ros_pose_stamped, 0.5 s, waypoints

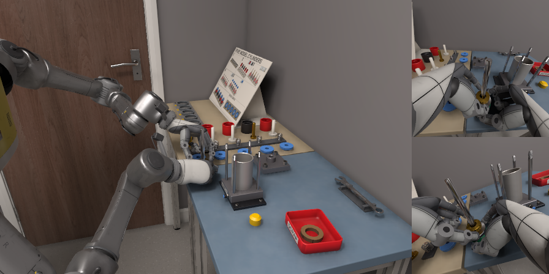R 618 51 16, 31 75 -58, 92 -38 1, 27, tips 14 20 134, 16 77 135, 7 48 68, -11 47 60. L 617 60 51, 14 -60 -79, -97 -23 0, 25, tips 14 -22 134, 16 -80 136, 7 -47 80, -11 -44 71. Base. Camera 444 -740 500, 21 89 -42, 97 -24 -2
right_pose: {position: {x: 0.6184, y: 0.0510, z: 0.0161}, orientation: {x: -0.739, y: -0.497, z: -0.380, w: 0.251}}
right_gripper: {position: 0.0267}
right_thumb: {thumb_x: 0.0136, thumb_y: 0.0200, thumb_z: 0.1339}
right_index: {index_x: 0.0160, index_y: 0.0774, index_z: 0.1355}
right_middle: {middle_x: 0.0072, middle_y: 0.0484, middle_z: 0.0675}
right_ring: {ring_x: -0.0106, ring_y: 0.0468, ring_z: 0.0603}
left_pose: {position: {x: 0.6172, y: 0.0605, z: 0.0510}, orientation: {x: 0.741, y: -0.587, z: 0.256, w: 0.203}}
left_gripper: {position: 0.0255}
left_thumb: {thumb_x: 0.0138, thumb_y: -0.0218, thumb_z: 0.1344}
left_index: {index_x: 0.0163, index_y: -0.0798, index_z: 0.1356}
left_middle: {middle_x: 0.0069, middle_y: -0.0472, middle_z: 0.0799}
left_ring: {ring_x: -0.0106, ring_y: -0.0436, ring_z: 0.0711}
base: {forward: 0.0000, left: 0.0000, turn_left: 0.000}

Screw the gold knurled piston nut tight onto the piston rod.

right_pose: {position: {x: 0.6182, y: 0.0506, z: 0.0146}, orientation: {x: -0.742, y: -0.493, z: -0.378, w: 0.251}}
right_gripper: {position: 0.0120}
right_thumb: {thumb_x: 0.0145, thumb_y: 0.0458, thumb_z: 0.1279}
right_index: {index_x: 0.0199, index_y: 0.0521, index_z: 0.1282}
right_middle: {middle_x: 0.0072, middle_y: 0.0484, middle_z: 0.0674}
right_ring: {ring_x: -0.0106, ring_y: 0.0469, ring_z: 0.0603}
left_pose: {position: {x: 0.6167, y: 0.0591, z: 0.0506}, orientation: {x: 0.804, y: -0.498, z: 0.277, w: 0.170}}
left_gripper: {position: 0.0138}
left_thumb: {thumb_x: 0.0154, thumb_y: -0.0304, thumb_z: 0.1344}
left_index: {index_x: 0.0165, index_y: -0.0701, index_z: 0.1357}
left_middle: {middle_x: 0.0069, middle_y: -0.0474, middle_z: 0.0804}
left_ring: {ring_x: -0.0106, ring_y: -0.0439, ring_z: 0.0710}
